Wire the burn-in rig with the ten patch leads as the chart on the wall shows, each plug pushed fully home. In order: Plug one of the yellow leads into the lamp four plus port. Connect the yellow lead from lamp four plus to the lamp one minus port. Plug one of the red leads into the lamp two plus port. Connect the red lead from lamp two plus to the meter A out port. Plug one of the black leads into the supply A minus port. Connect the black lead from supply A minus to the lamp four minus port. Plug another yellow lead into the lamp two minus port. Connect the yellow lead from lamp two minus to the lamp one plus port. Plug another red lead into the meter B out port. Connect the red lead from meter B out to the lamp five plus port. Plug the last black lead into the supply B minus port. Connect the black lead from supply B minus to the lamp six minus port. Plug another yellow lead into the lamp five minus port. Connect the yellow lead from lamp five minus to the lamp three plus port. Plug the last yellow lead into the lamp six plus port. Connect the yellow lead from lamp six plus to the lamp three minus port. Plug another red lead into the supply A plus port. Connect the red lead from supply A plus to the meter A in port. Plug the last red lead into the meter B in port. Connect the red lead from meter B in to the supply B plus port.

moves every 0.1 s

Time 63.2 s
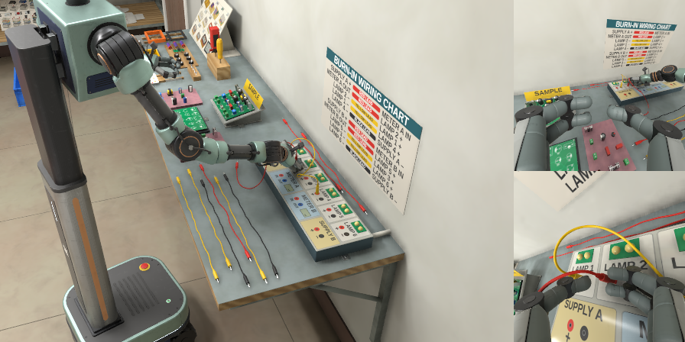C536 R541778656542557570543555429018t500481629i512518631m488516630e449715584 L431717712594533499499500400018t500518630i512483630m488483630e302710686

hold
hold
R499498499
R498499498
R498499497
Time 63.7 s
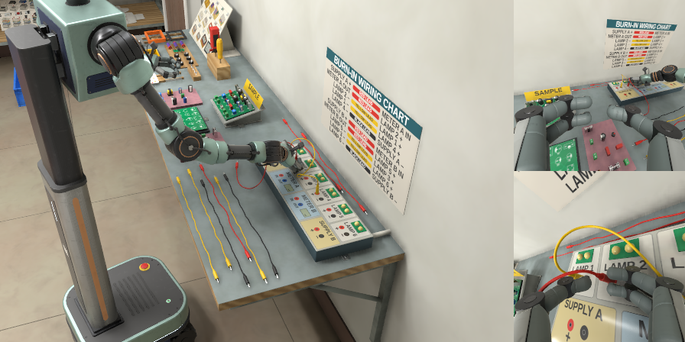C536 R540778656542558570543555429018t500481629i512517631m488517631e449715584 L431717712594533499499500400018t500518630i512483630m488483630e302710686

R497498497
R496494495
R491484490
R485474485500499499500
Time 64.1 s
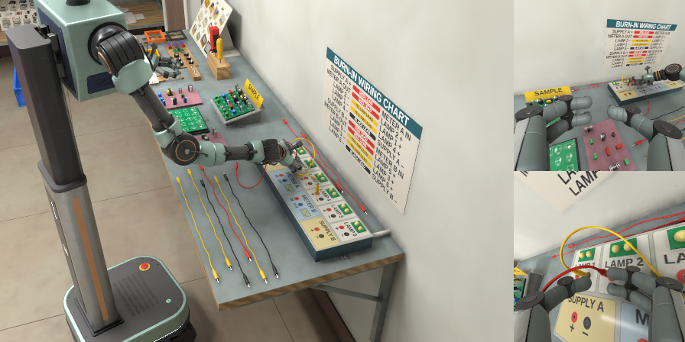C536 R538774653542558570544555429018t500482629i512517631m488517631e446716580 L431717712594533499499500400018t500518630i512483630m488483630e302710686

R475465485498496496500
R465463490495491492500
R460469498490482485500
R460480507485474478500
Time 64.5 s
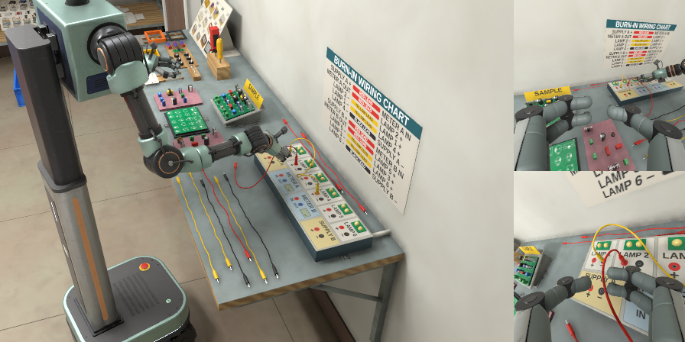C536 R524761650538559571564539433018t500481629i512517631m488517631e435718567 L431717712594533499499500400018t500518630i512483630m488483630e302710686

R463489512484471474500
R466494513485470474500
R468497512485469474500
R470498511485469474500
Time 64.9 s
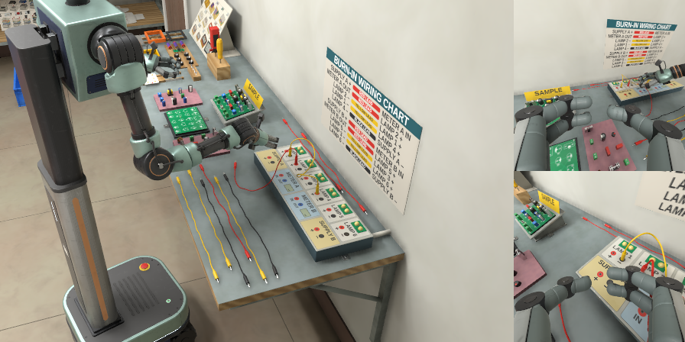C536 R510759655530563572593496464018t500481629i512517631m488517631e428720568 L431717712594533499499500400018t500518630i512483630m488483630e302710686

R472499511486469474500
R474501511487470474500
R476503511488469474500
R478505510488468474500
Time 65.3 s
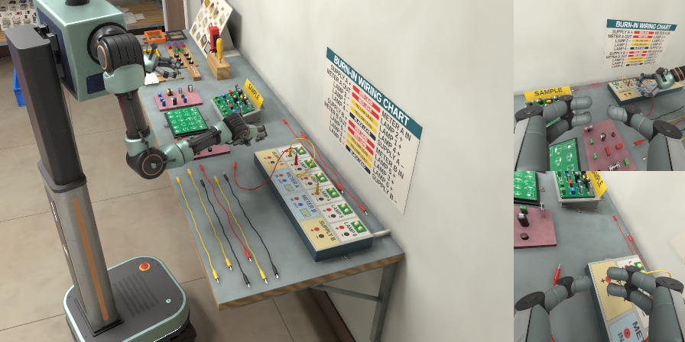C536 R499760660523567571590458511018t500481629i512517631m488517631e422722572 L431717712594533499499500400018t500518630i512483630m488483630e302710686

R480505509489468474500
R482506508490468474500
R483508507490467474500
R485509507490467474500
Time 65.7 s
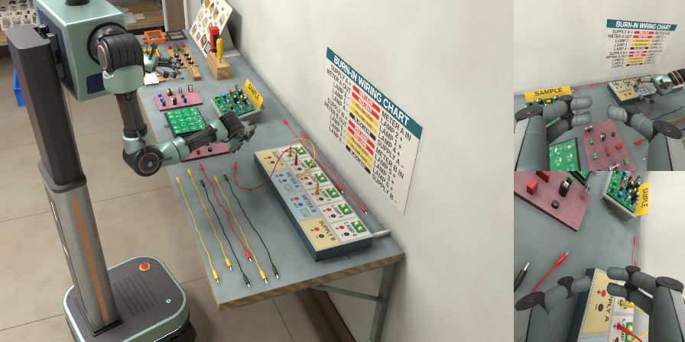C536 R492764664516570569554435554018t500481629i512517631m488517631e418723577 L431717712594533499499500400018t500518630i512483630m488483630e302710686

R487510506491467474500
R488511506491467474500
R489512504492467475500
R491513504492467475500
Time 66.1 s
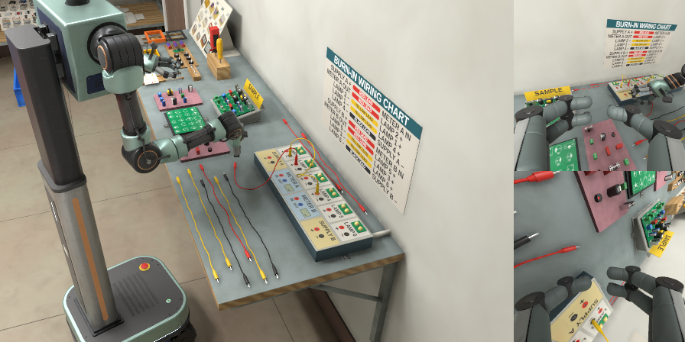C536 R488768666511574567504433574018t500481629i512517631m488517631e416723582 L431717712594533499499500400018t500518630i512483630m488483630e302710686

R493515503493467476500
R494517502494466476500
R496519501494466476500
R497521501494466477500
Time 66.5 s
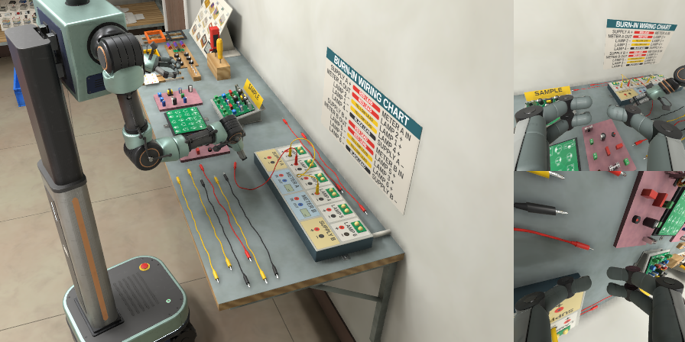C536 R485777667505578562441452565018t500481629i512517631m488517631e417723586 L431717712594533499499500400018t500518630i512483630m488483630e302710686

R497522500495468479500
R498523499496473482500
R500525499497481487500
R501524499498490493500
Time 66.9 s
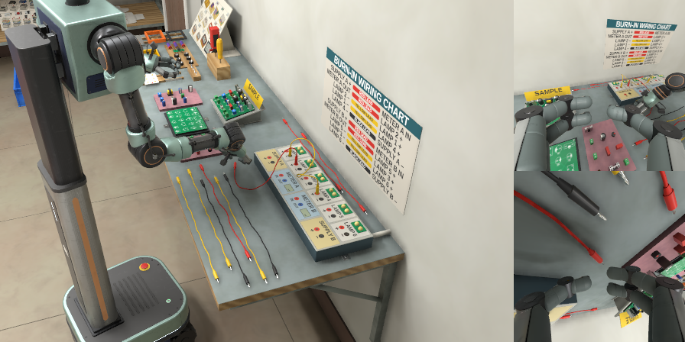C536 R485787667501581559414471542018t500481629i512517631m488517631e420723589 L431717712594533499499500400018t500518630i512483630m488483630e302710686

R501514499500496497500
hold
hold
R499499499 L499499499
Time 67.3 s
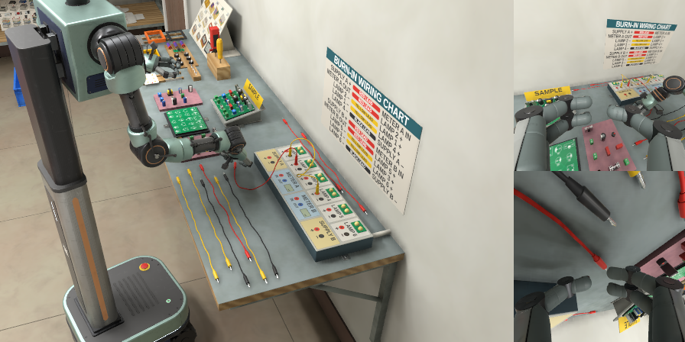C536 R485790667501581559413472540018t500481629i512517631m488517631e421723589 L431717712594533499499500400018t500518630i512483630m488483630e302710686

R499501499
R498507498
R496514497
R496515497
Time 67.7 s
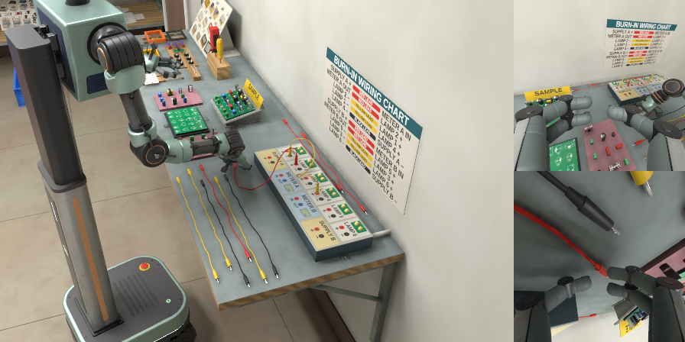C536 R484794667501581559413472540018t500481629i512517631m488517631e421723589 L431717712594533499499500400018t500518630i512483630m488483630e302710686

R498512499
R500507500
R500504500
R499504499t500500501
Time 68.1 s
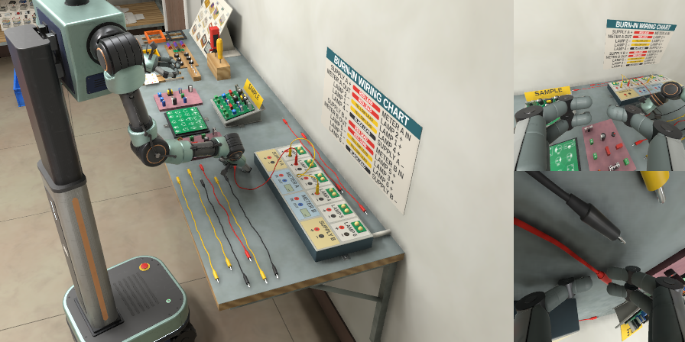C536 R484796667502581559412473540017t500483628i512517631m488517631e422722590 L431717712594533499499500400018t500518630i512483630m488483630e302710686

hold
Rt500505501i500495500m500495500
hold
Rt500504501i500495500m500495500
